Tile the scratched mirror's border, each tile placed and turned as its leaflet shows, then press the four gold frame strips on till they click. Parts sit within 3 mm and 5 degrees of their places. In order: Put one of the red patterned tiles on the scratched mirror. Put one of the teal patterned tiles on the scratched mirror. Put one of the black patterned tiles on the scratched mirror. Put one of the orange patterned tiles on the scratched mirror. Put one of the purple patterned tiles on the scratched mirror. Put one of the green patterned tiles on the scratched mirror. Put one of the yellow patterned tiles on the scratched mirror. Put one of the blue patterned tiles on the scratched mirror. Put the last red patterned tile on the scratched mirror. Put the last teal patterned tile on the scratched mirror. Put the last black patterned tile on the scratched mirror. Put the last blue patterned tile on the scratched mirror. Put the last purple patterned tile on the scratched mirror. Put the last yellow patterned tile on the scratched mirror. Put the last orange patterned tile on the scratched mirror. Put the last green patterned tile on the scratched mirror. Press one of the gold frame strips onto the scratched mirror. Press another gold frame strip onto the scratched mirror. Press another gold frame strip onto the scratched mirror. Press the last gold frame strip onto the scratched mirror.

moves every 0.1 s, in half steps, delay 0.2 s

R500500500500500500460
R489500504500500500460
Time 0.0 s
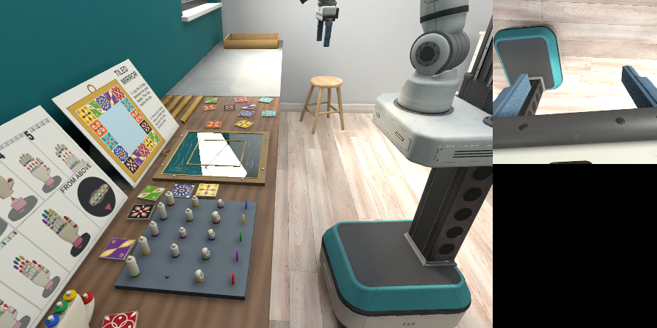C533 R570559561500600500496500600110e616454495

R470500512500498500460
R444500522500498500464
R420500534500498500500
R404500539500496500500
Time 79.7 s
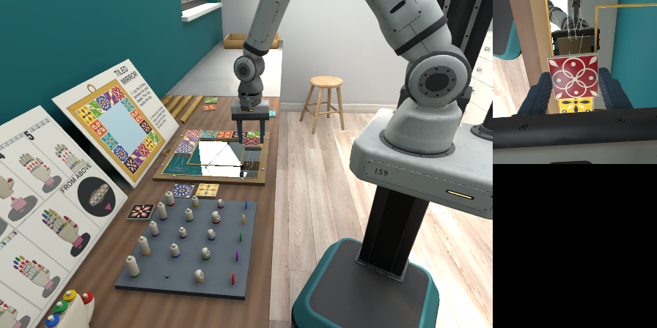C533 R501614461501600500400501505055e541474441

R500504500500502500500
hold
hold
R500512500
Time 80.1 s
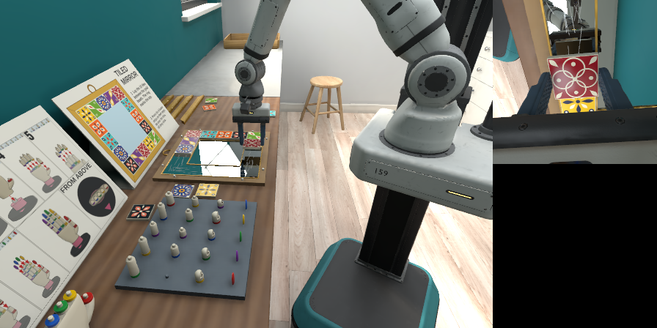C533 R501617462500600500400500509055e540476443

R500524500
R500526500
R500520500
R500518500
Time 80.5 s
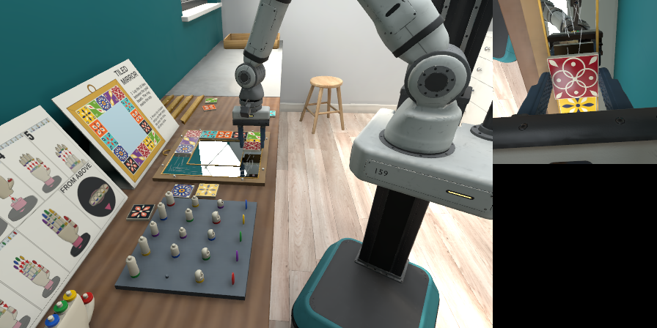C533 R501619462500600500400500508055e539478444

R500516500
R500512500
R500506500
hold
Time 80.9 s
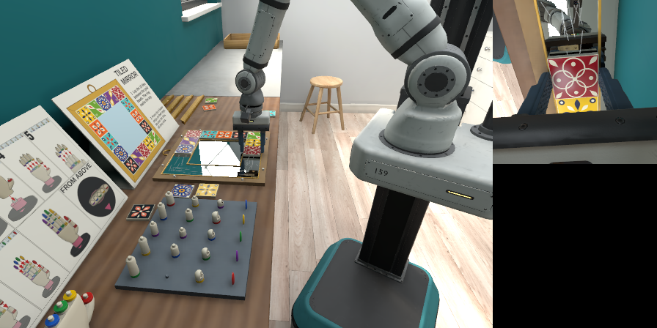C533 R501624462500600500400500508055e536480445

hold
R500500500500500500511
hold
hold
hold
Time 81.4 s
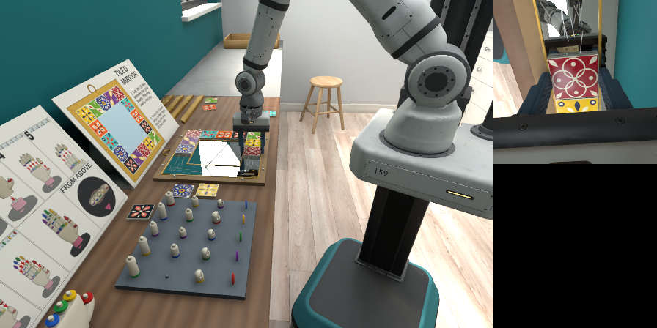C533 R501624462500600500400500508056e536481446

hold
hold
R500480503
R501462508
R508458539
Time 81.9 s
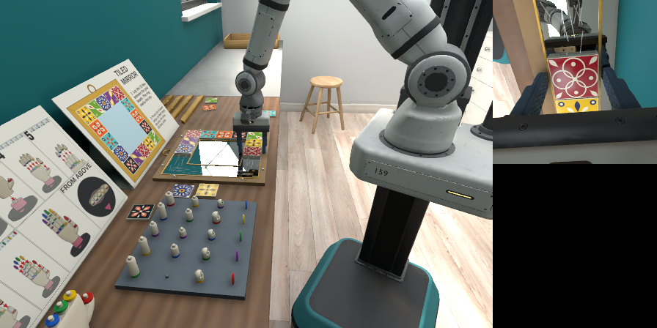C533 R501624462500600500400500508066e535481446

R515468575
R519482599
R521494603
R520500604
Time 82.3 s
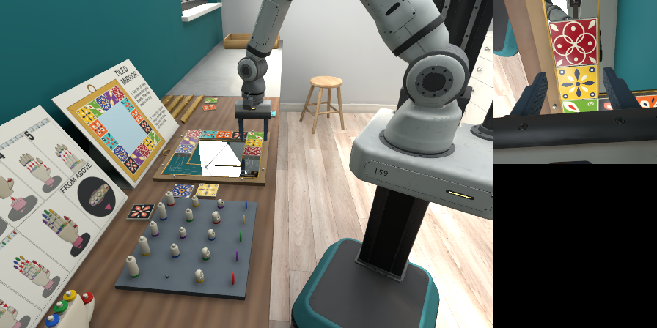C533 R503616473500600500400500508066e541477448

R519500606500498500500
R520500607
R521500606
R520500607
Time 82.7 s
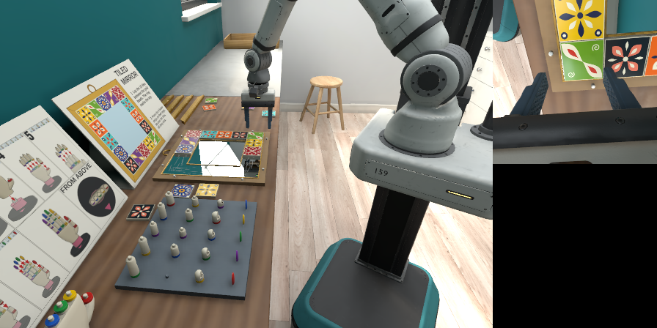C533 R507616495500600499400500508066e546480460

R519500606
R520500604
R520500604
R521500606
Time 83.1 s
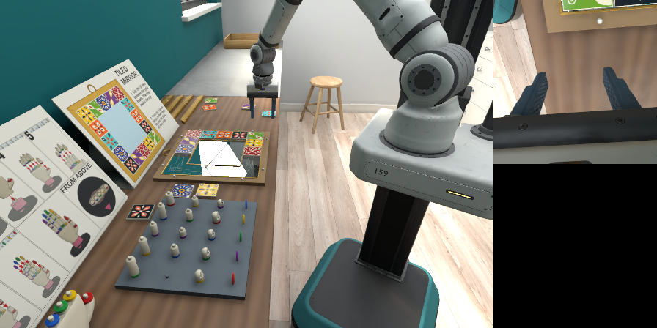C533 R511616515500600499400500507066e550486471

R520502604502498501500
R519506596
R516512581
R509516553
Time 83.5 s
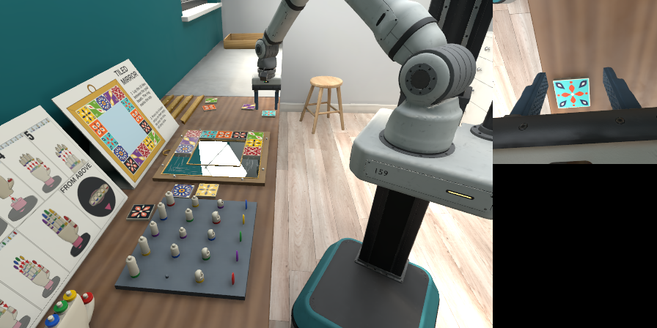C533 R516616539500600499400500507066e554494482

R503518525
R501512508
hold
hold
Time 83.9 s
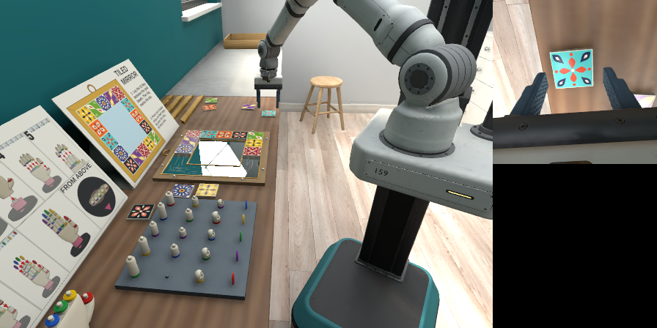C533 R517620549500600500400500506066e555501488

hold
R503514500
R504530501
R502534501
R499526502
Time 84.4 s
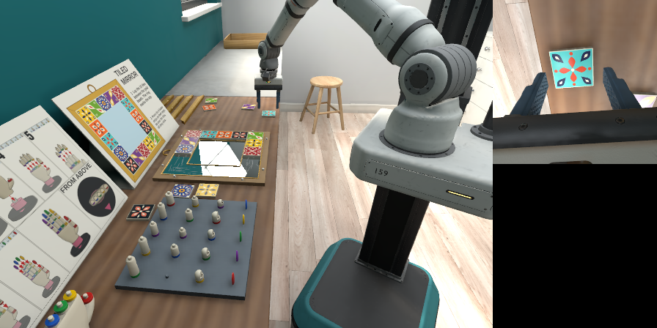C533 R517621549500600500400500507066e555502489

R500516500
R501510498500500500482
R500504500
R500502500
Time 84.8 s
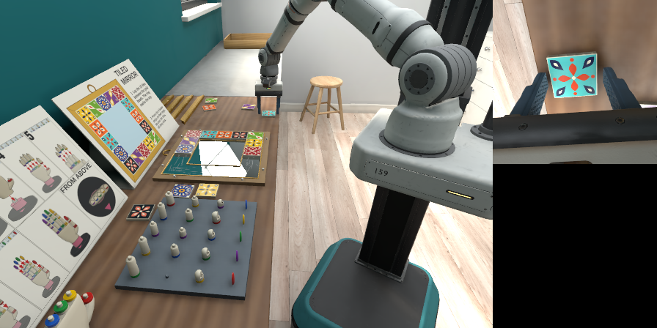C533 R518627549500600500400500507066e555506491

hold
hold
R500502500500500500492
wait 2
R498480499500504500500
R496460492501508498500
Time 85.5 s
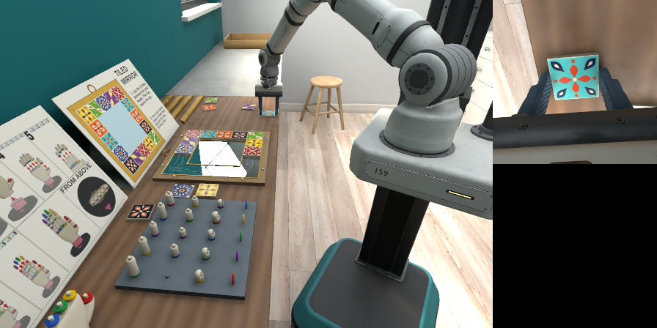C533 R518627549500600500400500507055e554506491

R485446468501520498500
R475448437500532500500
R464464416500538500500
R460484402498538499500
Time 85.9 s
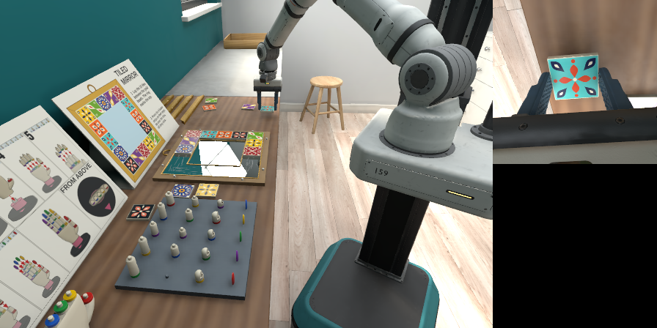C533 R517621547500600500401500514055e554501487

R456498400498538499500
R456500400500538500500
R458500398500540500500
R458498398499540502500
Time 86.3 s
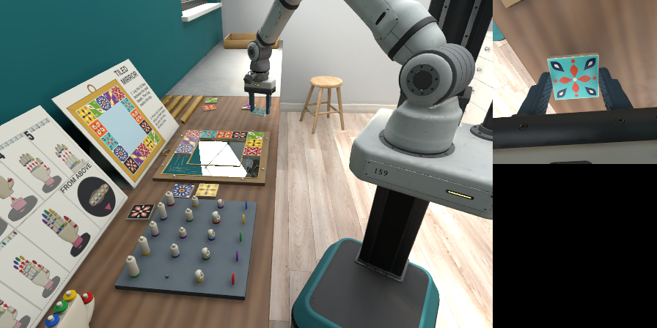C533 R507616525500600500410500544055e550492477

R456500400499540502500
R458498401500538500500
R458500398498538499500
R458498398500540500500
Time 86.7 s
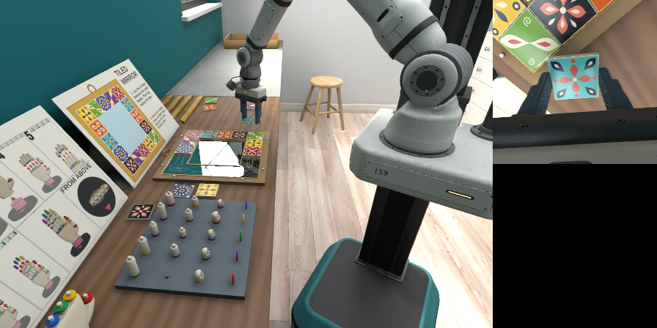C533 R498616504500600500426499567055e544486466

R458500401500540500500
R458500401500540500500
R456500400499540502500
R456498400499538502500
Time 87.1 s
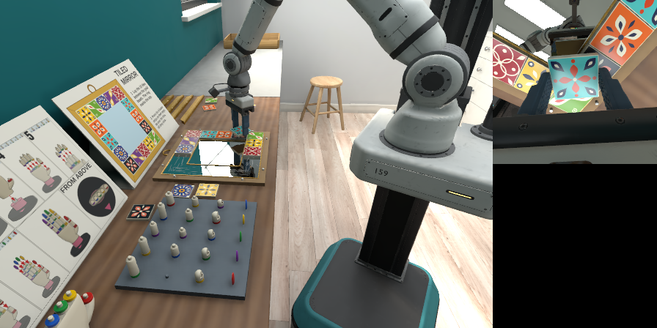C533 R491616486500600501445499584055e538484455

R458498398498538499500
R459500400498540499500
R458500401500540500500
R458500401499538502500
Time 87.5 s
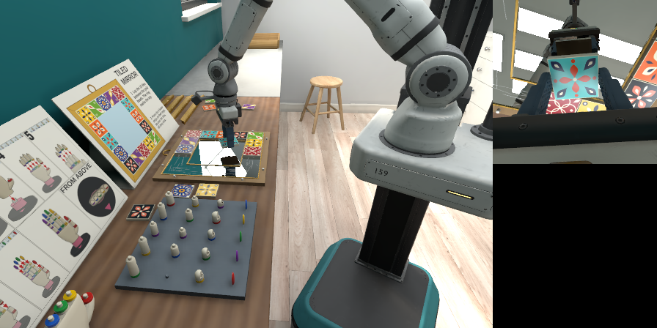C533 R480616462501600500474500597055e533483443

R462500409499534502500
R468500424500530500500
R478500450500522500500
R488502470499512502500
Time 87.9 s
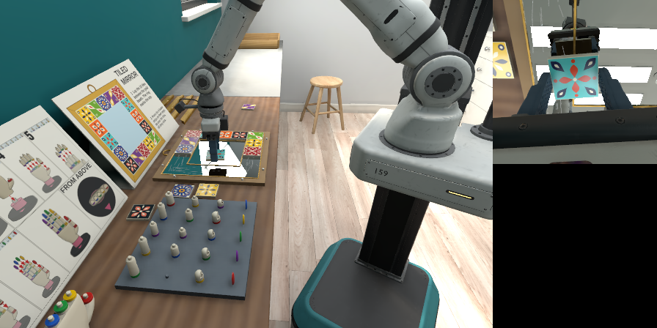C533 R472616442500600500500500600055e528484431

R494502488
hold
hold
hold
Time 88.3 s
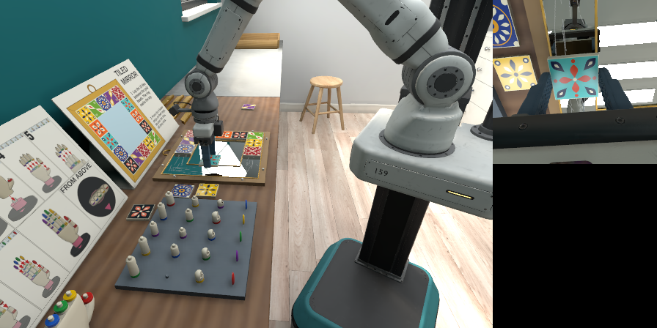C533 R470616436500600500508500600055e526484427

R500512500
R500526500
R500528500
R499520502
R500516500
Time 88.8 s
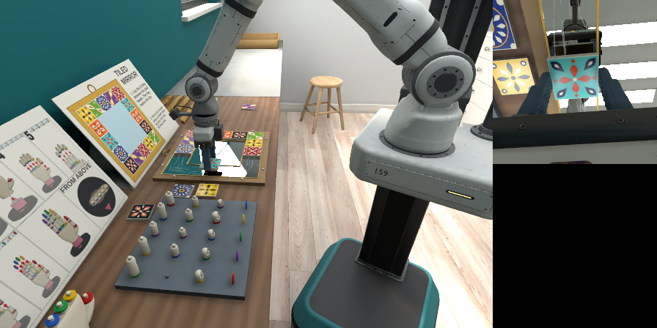C533 R470620436500600500508500600055e525486427

R500516500
R498512499
R500506500
R500502500
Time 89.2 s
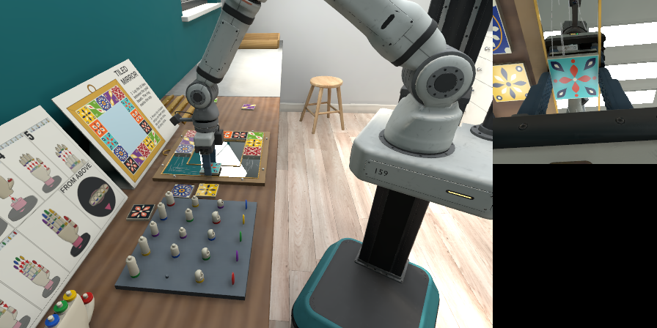C533 R470624436500600500508500600055e523489427

hold
hold
R500500500500500500511
hold
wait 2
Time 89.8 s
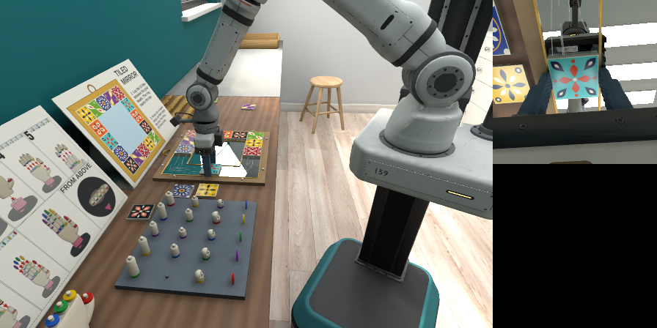C533 R470624436499600500508500600055e522489428

hold
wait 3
R500480500
R498458496
R483434479
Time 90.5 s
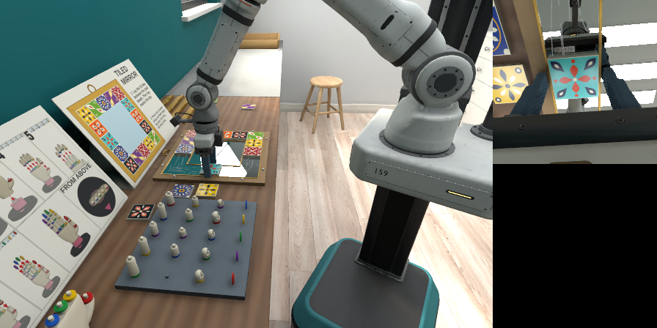C533 R470624436500600500508500600066e522489428

R467426461500498500500
R447440441500496500500
R437464425
R428484416501496498500
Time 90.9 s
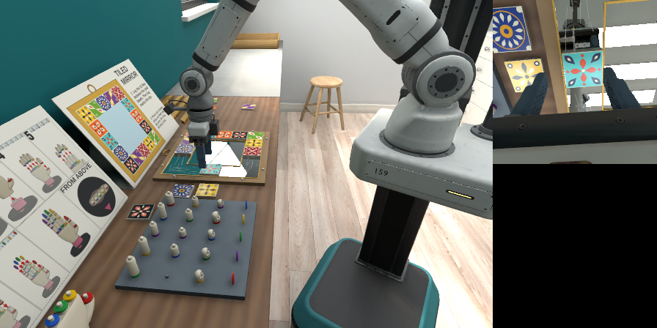C533 R466612432499600500508500600066e527483424

R427494415500496500500
R430500415500496500500
R430502415498496499500
R428512416500496500500
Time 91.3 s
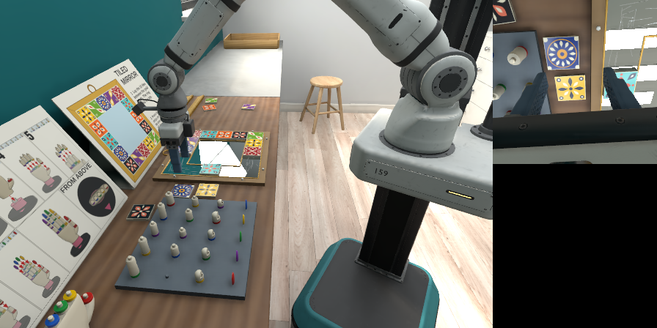C533 R454607418500600501505499600066e522488415

R430524420499496502500
R446542435499496502500
R462554455
R478550476500498500500
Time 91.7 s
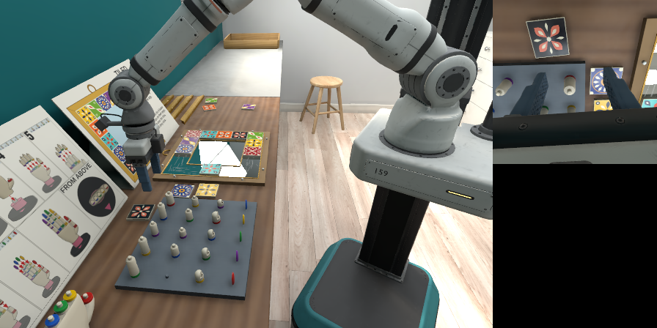C533 R437610398500600500502500600066e514500406

R492534491
R498514499
R502504501
hold
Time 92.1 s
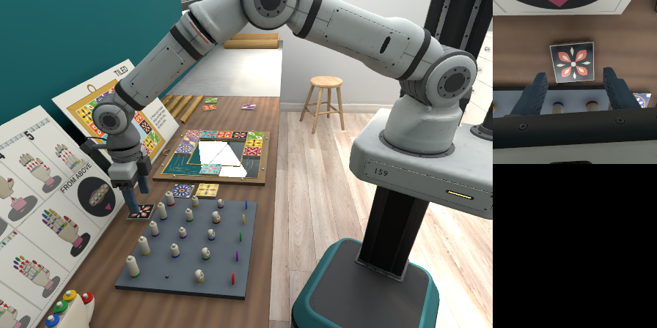C533 R432619392501600500501500600066e509511402

hold
R498514499
R500530497
R500534497
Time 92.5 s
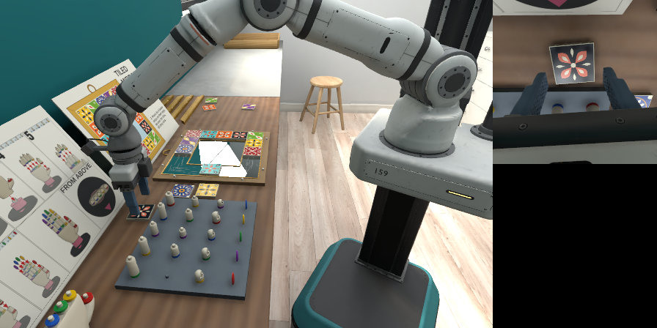C533 R432620392500600500501500600066e509511402

R500526500
R500516500
R500510500499500502482
hold
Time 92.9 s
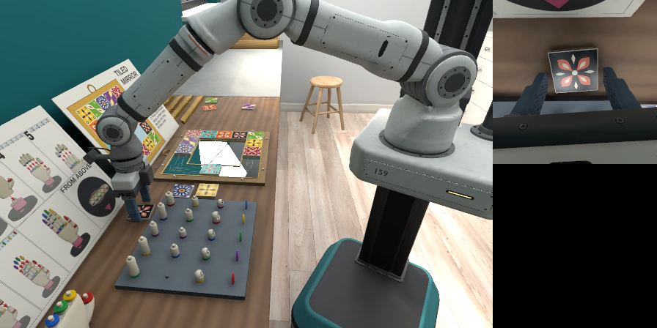C533 R432626391500600500501500600066e508515402

R502500501500500500500
R500500500
hold
R500500500500500500492
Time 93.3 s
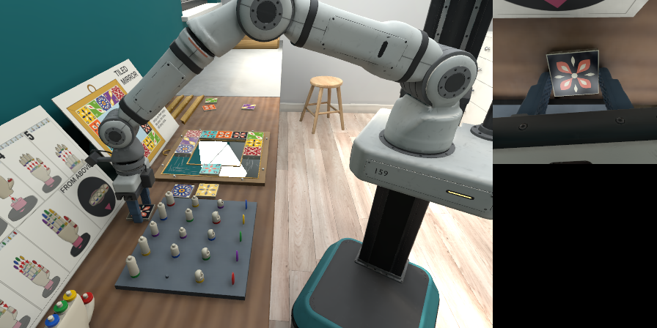C533 R432627391500600500501500600055e508515402

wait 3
R502480501
R502460507
R507446533500502500500
R517448566
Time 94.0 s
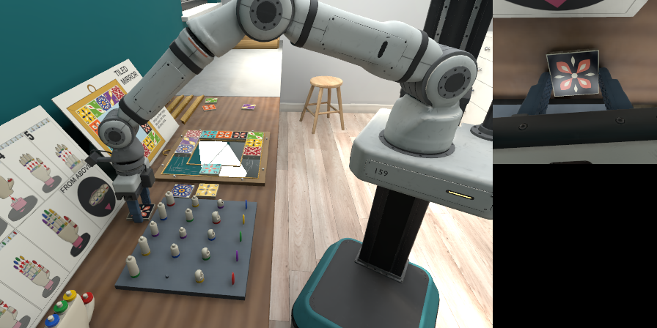C533 R432626392500600500501500600055e508514402

R527464589500502500500
R540486595500504500500
R559498587
R577498573
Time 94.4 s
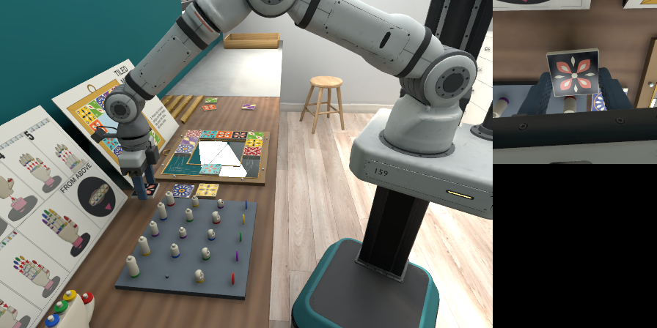C533 R435616403500600500502500600055e512505408

R592498557500502500500
R600500545501504498500
R604500536501504498500
R607498533
